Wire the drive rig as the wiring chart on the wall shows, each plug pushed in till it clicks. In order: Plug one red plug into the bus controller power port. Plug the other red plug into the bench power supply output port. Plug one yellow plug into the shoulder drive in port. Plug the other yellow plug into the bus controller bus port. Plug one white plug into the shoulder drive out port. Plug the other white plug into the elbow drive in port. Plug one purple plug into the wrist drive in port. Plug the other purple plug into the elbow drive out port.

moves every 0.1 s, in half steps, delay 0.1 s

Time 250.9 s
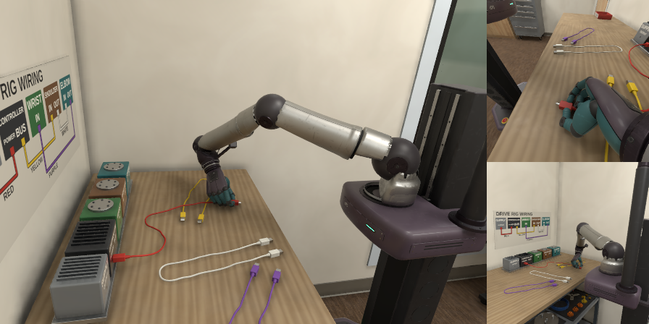C522 R500639499554584499497500400004t518533606i519559608m506543571r490540563l479539557e523551475

Rt502524485m500500497l500500498
Rm500500497r500500497l500500498
hold
Ri505477483m500500497r500501497l500501498
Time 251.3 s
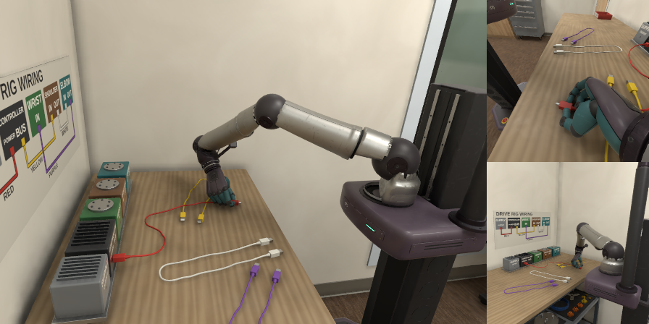C522 R500639499554584499497500400003t518533607i519559609m506543567r490540560l479539554e523551475

hold
Rm500500498l502498501
Rr500500499
hold
hold
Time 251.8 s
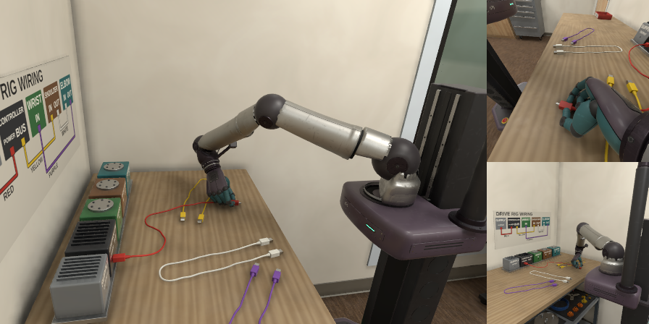C522 R500639499554584499497500400003t518533607i518559609m506543565r490540558l480538554e523551475

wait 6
R502486498
R502470498
R502448498
R502434494500504502500e507458486
R493428474500520500500
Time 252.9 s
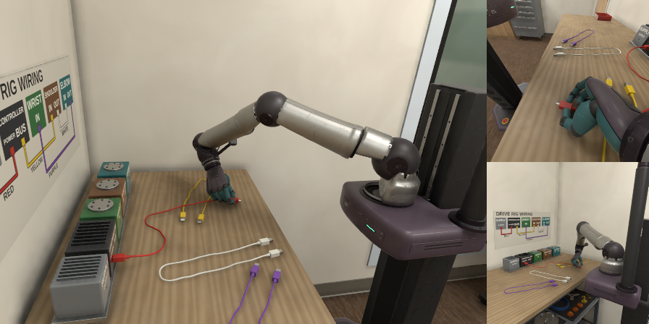C522 R500634498554584498497500400003t518533607i518559609m506543565r490540558l480538554e524546474

R483434451500538500500
R472452427500556500500
R465470412500568500500
R463484404498576500500e518438461
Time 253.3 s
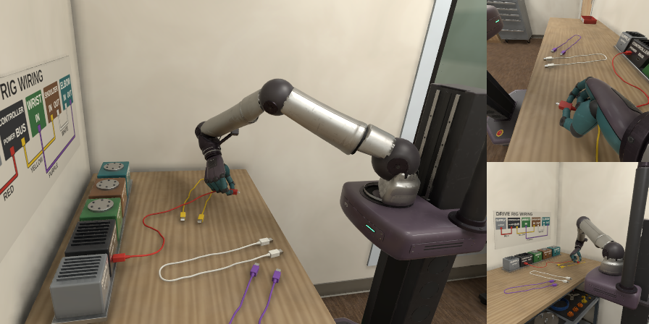C522 R497624490552585487476500403003t518533607i518559609m506543565r490540558l480538554e526536470

R461492400498578500500
R460496398498580500500
R462498398500580500500
R462498398500580500500
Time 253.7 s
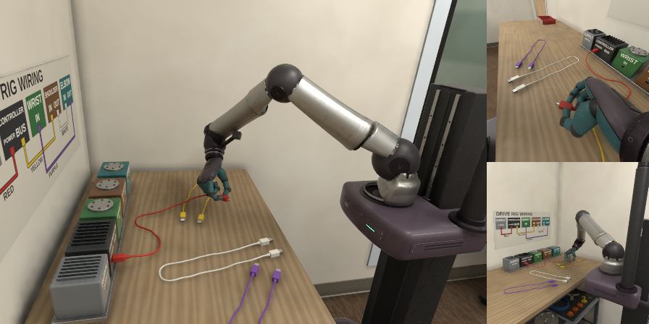C522 R490623475543584468441500419003t518533607i518559609m506543565r490540558l480538554e529528464

R462498396500580500500e534434434
R462498396500580502500e538438430
R464498398500580502500e542442426
R464498398500580502500
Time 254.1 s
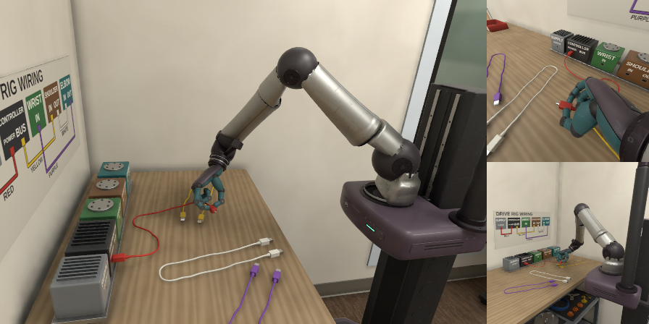C522 R482623455522584451409500459003t518533607i518559609m506543565r490540558l480538554e536515451

R466498398500580500500
R466498398500580500500
R466498396500580500500
R466500396500580500500
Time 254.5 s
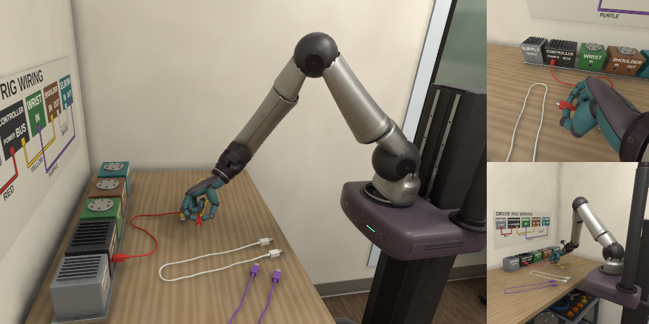C522 R475623440501584445400499498003t518533607i518559609m506543565r490540558l480538554e542509442

R468500398500578500500
R473502407500570500500
R478502419500560498500e549530337
R478502429500552500500e560554316
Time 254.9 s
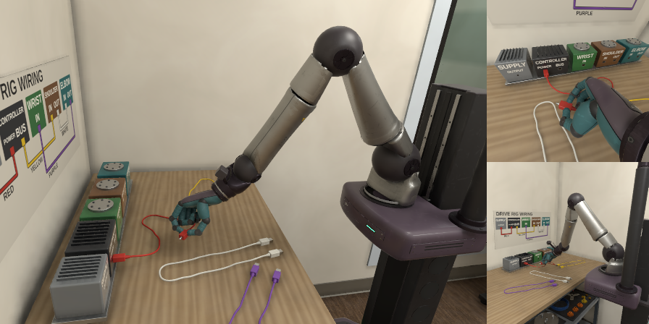C522 R469623423478584450409500541003t518533607i518559609m506543565r490540558l480538554e549506424

R472498423502556500500e581580297
R465494412502562502500
R458490398502570504500
R456490390502576506500
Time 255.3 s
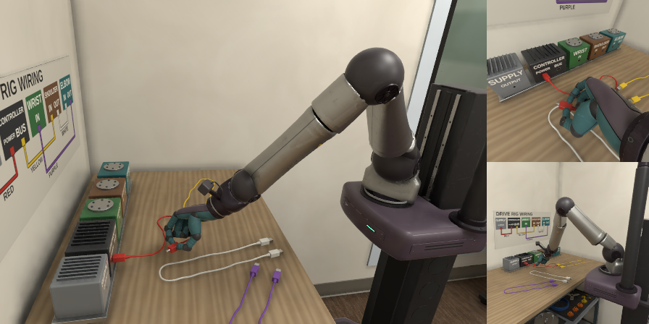C522 R465624412465584460427502568003t518533607i518559609m506543565r490540558l480538554e560516395

R450498391502574506500
R444508397504568506500
R442518419504552504500e451576485
R439530443506534504500e432564508
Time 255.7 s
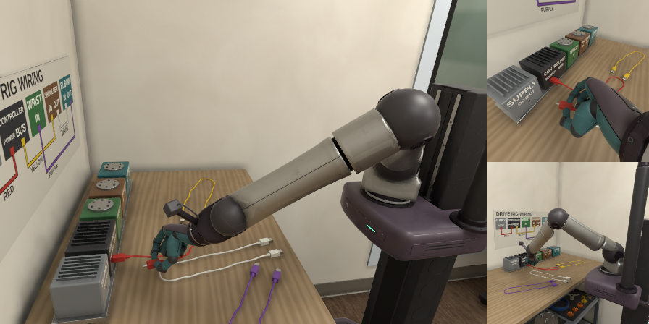C522 R456624395450584478460500592003t518533607i518559609m506543565r490540558l480538554e566530379

R444530469e431550520
R453528485504506502500e439538523
R468518494e461526516
Re478514509
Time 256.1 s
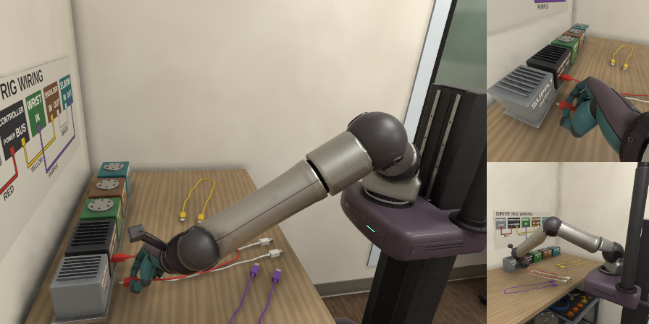C522 R447629388447584489474497597003t518533607i518559609m506543565r490540558l480538554e556539381

R494502500
hold
hold
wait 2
R500498504
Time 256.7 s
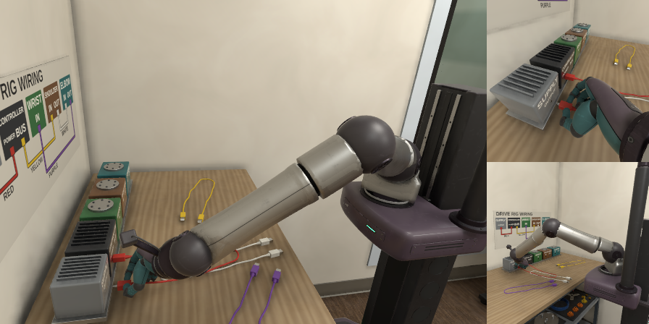C522 R444631387446584489474496597003t518533607i518559609m506543565r490540558l480538554e553541382

hold
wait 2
R500498502
R496498500500504498500e486504509
R490498497500508496500e475508517
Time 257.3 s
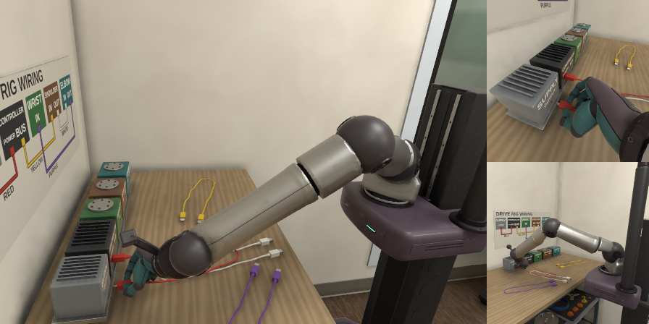C522 R444631388446584489474496597003t518533607i518559609m506543565r490540558l480538554e553541383

R488498497500508496500e471508520
R488496501500506498500e475504519
R492498500e481502515
R492498500500504500500e483504515
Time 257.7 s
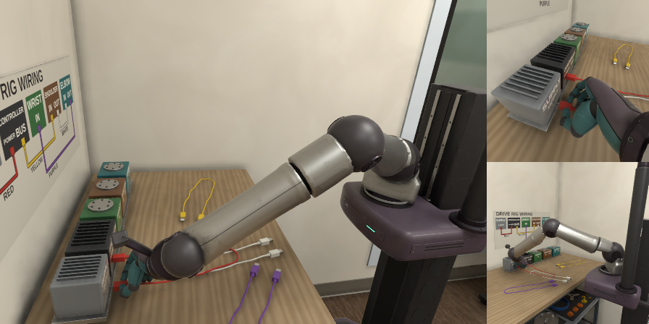C522 R442631387448585491478497597003t518533607i518559609m506543565r490540558l480538554e550542385

R492498498496506500500e479504517
R490498499494510498500e479506519
R490498499492510498500e475506521
R488498497494510500500e475510519
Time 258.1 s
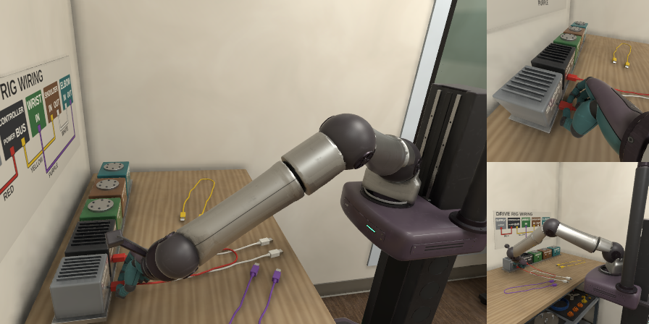C522 R441631387448585492481498598003t518533607i518559609m506543565r490540558l480538554e547542388

R488498497494508500500e477508519
Re481508515
R490498499496504500500
R492498496496504500500e485506515
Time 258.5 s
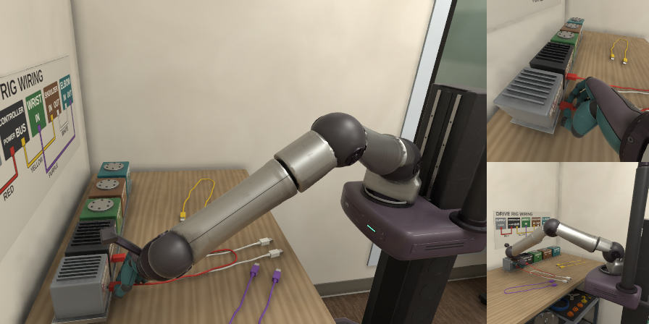C522 R440631386448585492486501599003t516533607i518559609m506543565r490540558l480538554e543542391

R492498496e485504515
R490498497e485504515
Re485504513
R490498497
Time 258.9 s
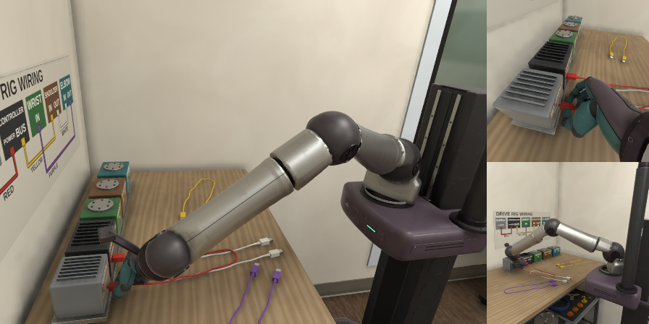C522 R440631386448585492488502599003t515533606i518560609m506543565r490540558l480538554e542542393

R488498497e487506513
Re487506513
R492498498
R492498498
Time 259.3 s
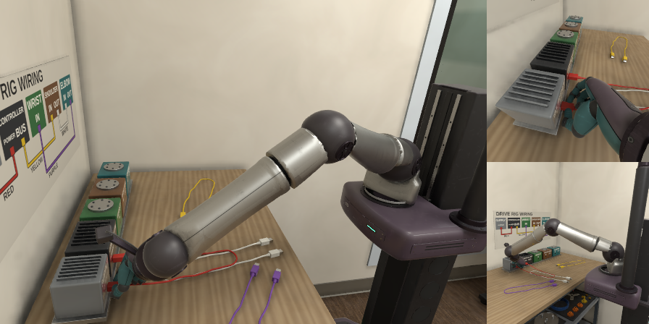C522 R438631386447585492488502599003t515534606i518560609m506543565r490540558l480538554e540542395

R492498498
R490498497
hold
hold
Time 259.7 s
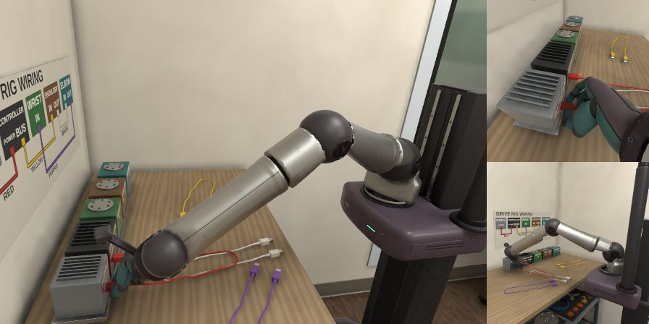C522 R438631386448585492489502599003t514534606i518560609m506543565r490540558l480538554e539543395

hold
R498498500t505518490i504481488l499500500
R502496504t501506497i501493497l499500500
R504496504t500499500i500501500l501500500
Rt500497500i500503500l501500500
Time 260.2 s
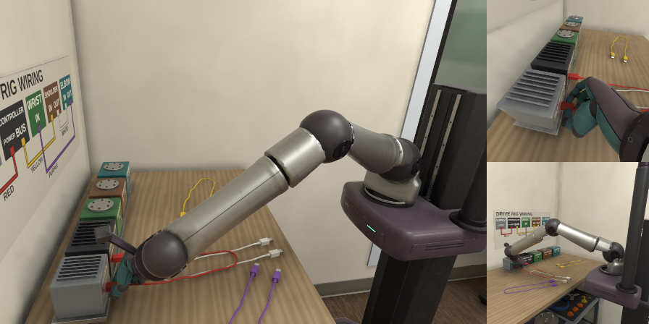C522 R438631386447585492488502599003t515534606i518560609m506543565r490540558l479538554e539542395

R508486506t500494500i500505499
R514474507t501491500i499509498m500500504r500500503l500500502
R525456511500498500500t502494501i499506499m500500506r500499504l500501504
R531446518500494500500t502498500i499503499m500500506
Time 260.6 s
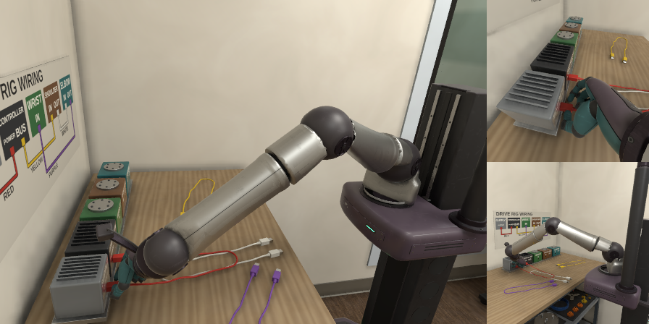C522 R439629386447585492488502599012t514528606i518565608m506543565r490540558l479538554e540540395

R535446546500482500500t502501500i500499500m500500505r500501504
R536454578502466500500m500500504r500501504l500500502
R534468614502450502500e545396546
R533480634502438502500m500501501l500500501e543410546
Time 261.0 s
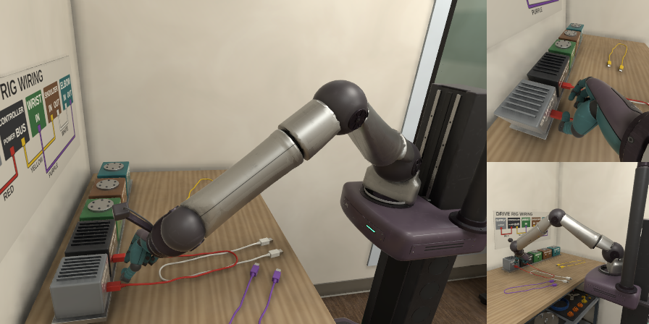C522 R444621392448584487479502598015t517526606i517568608m506543573r490540564l479539558e546527399

R531492629500440500500r500500501l500501501e534438532
R528498611500448498500e527470509
R523504595500454498500e522508465
R523504593500456498500e518552423
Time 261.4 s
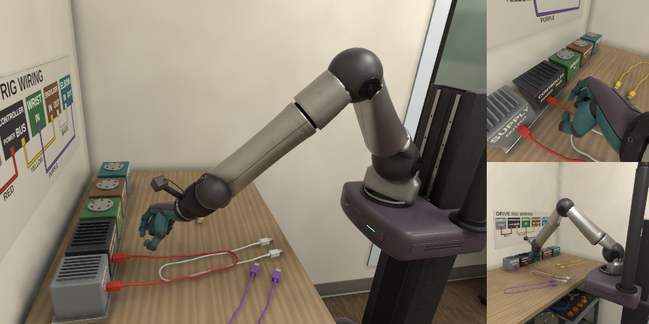C522 R448619412454584472449501586015t517526606i517568608m506544574r490540566l478539560e552515404

R524502605500452498500e498568430
R522494615498446500500e468566468
R519490631498436504500e431550528
R522492645498430504500e404540577
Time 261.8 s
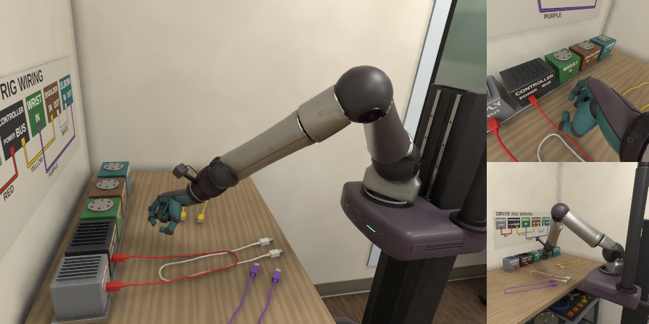C522 R452620428465585461428502569015t517526606i517568608m506544574r490540566l478539560e552523395

R524496653498426504500
R527498657498424504500
R527502657498422502500
R527506657498424502500e405558677
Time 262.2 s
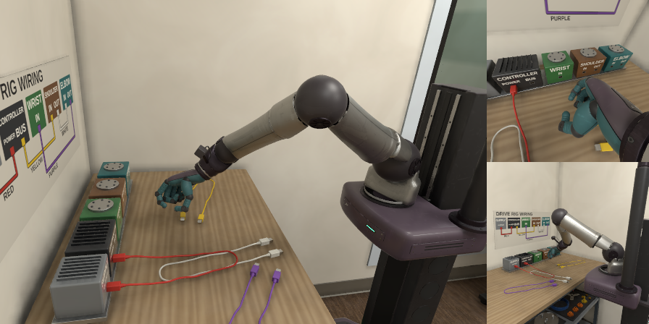C522 R456619451482585450406500535015t517526606i517568608m506544574r490540566l478539560e536529410

R522522639498432502500e423572664
R514540613498444500500
R504552572498464500500
R496554536
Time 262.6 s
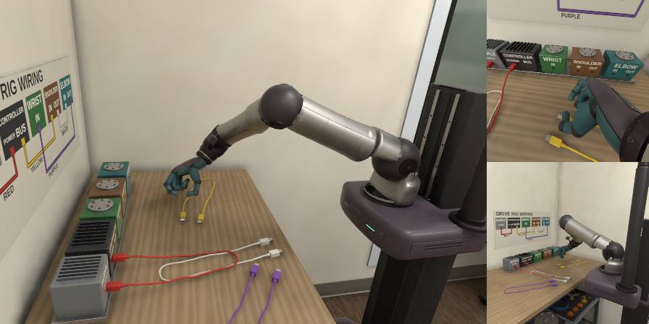C522 R460623476504584446400500493015t517526606i517568608m506544574r490540566l478539560e521542441

R495540512
hold
R500508500
hold
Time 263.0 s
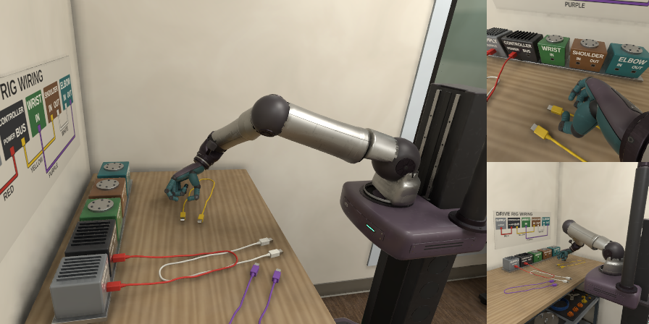C522 R459629479506584446401500488015t517526606i517568608m506544574r490540566l478539560e519546444

hold
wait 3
R502498498
hold
hold
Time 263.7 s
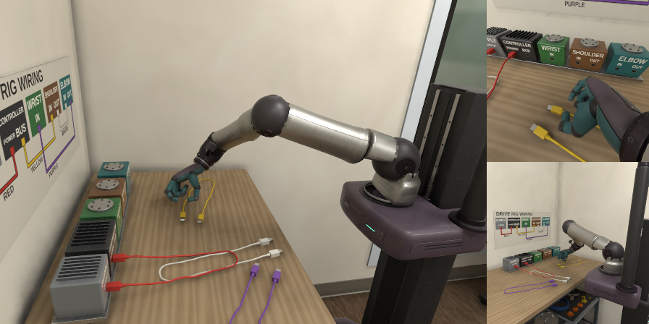C522 R459630478506584446401500488015t517526606i517568608m506544574r490540566l478539560e519546444

hold
R501516488498498500500
R501532478
R500542472e493526488
R501540474e495524484
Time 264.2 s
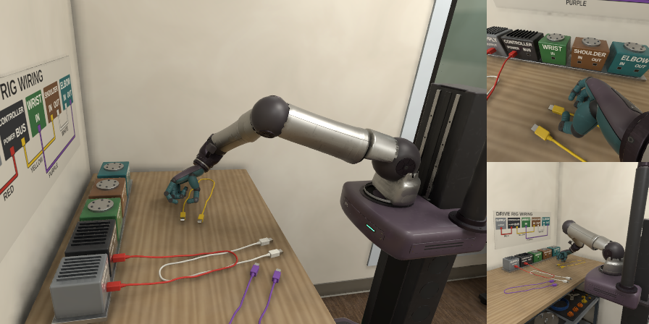C522 R459632477506584446401500488015t517526606i517568608m506544574r490540566l478539560e519547444

R503532480e495522488
R503524486
hold
hold
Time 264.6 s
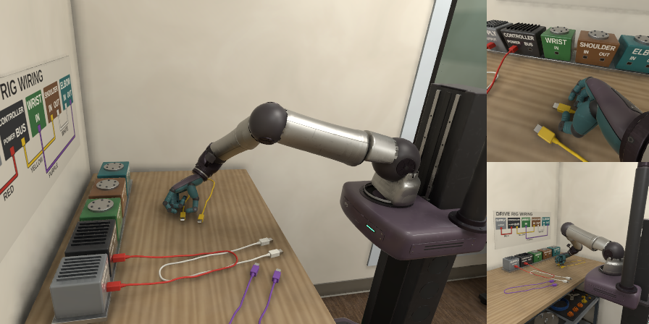C522 R459638473507584445401500488015t517526606i517568608m506544574r490540566l478539560e518551442

hold
hold
Rt501505500i501495500
hold
Rt500504500i500495500
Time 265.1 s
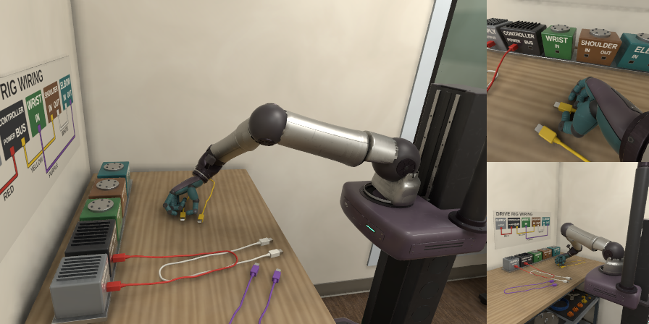C522 R459639473507584446401500488013t517527606i517567608m506544574r490540566l478539560e518551442

Rt500502500i500495500
Ri501495500
Rt500502500i501495500
Rt500502499i501496498
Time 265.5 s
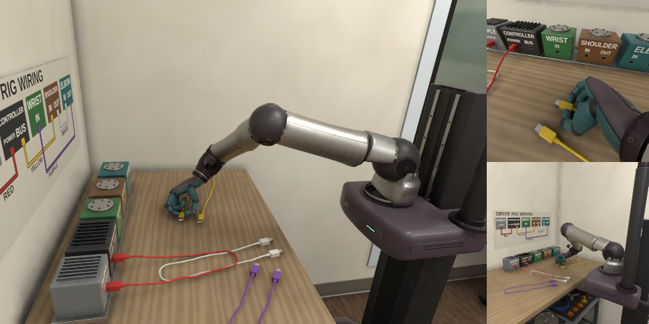C522 R459639473507584446401500488006t518531607i518560608m506544574r490540566l478539560e518551442

Rt501512494i502489493m500500498r500500498l501500498
Rt503520488i504482486m500500497r500500497
Rt503522487i504479485m500500497l501500497
Rt503523486i505477484m500500497r500500497
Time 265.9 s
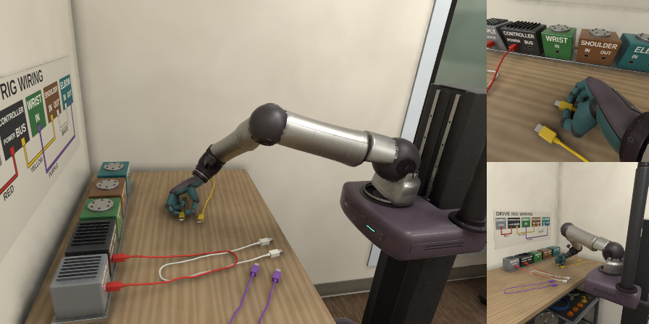C522 R459639473507584446401500488004t518532606i519559608m506544572r490540564l479539558e518551442

Rt502524485m500500497r500500497l501500497
Rm500500497
Ri505477483m500500497r500500497l500500498
R502500500m500500497l500500498
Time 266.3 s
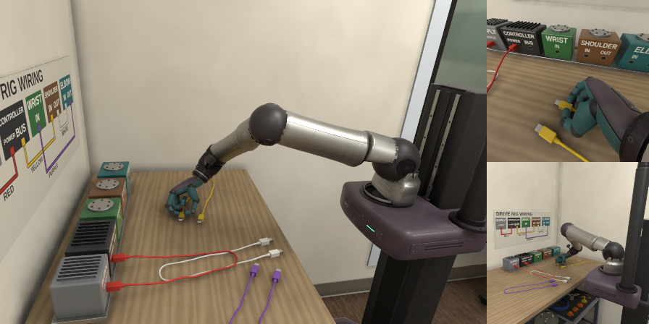C522 R459639473506584446401500488004t518533607i518559609m506544568r491540561l480539555e518551442

hold
Rm500500497r499501498l500501498
hold
Rm500501498l501498501
hold
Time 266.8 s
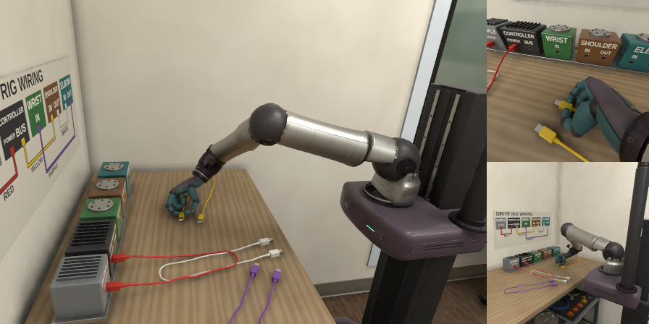C522 R459639473506584446401500488004t518533607i518559609m506544564r490541558l479540552e518551442

hold
Rr500500499
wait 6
R502488500
R502472500
R500450500
R500434500500504500500
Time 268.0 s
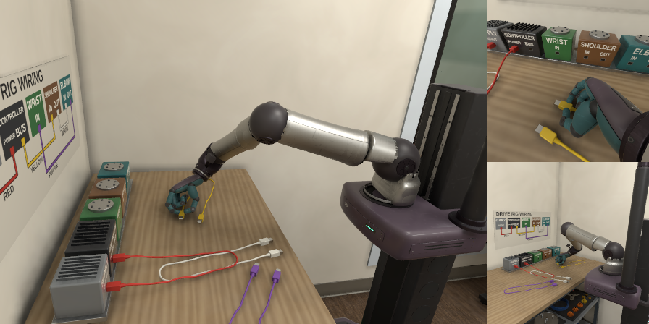C522 R459636473506584446401500488004t518533607i518559609m506545563r490541557l479538554e519550442

R492430500500518500500e517452475
R486434503500534500500e520452461
R476452503500552500500e521458447
R470470504500566500500e525464437
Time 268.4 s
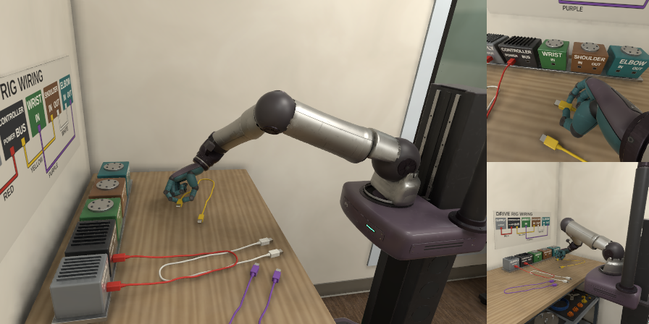C522 R457625473498584445400500503004t518533607i518559609m506545563r490541557l479538554e522541436

R466486502500574500500e526472428
R466494502500576500500e528478424
R466496502500576500500e528484424
R466498502500576500500e530488422
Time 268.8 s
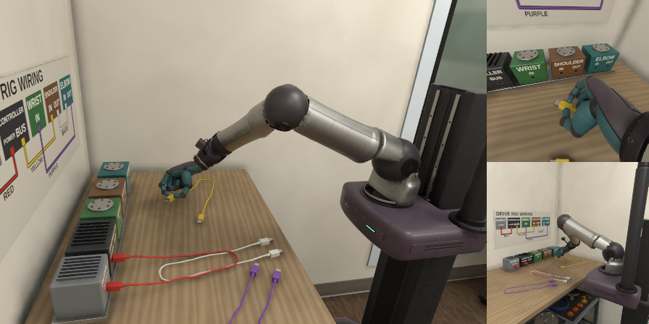C522 R451623473479583449408500539004t518533607i518559609m506545563r490541557l479538554e525537428

R466498502502578500500
R464498502502578500500
R464500500502578500500
R464506500502576498500
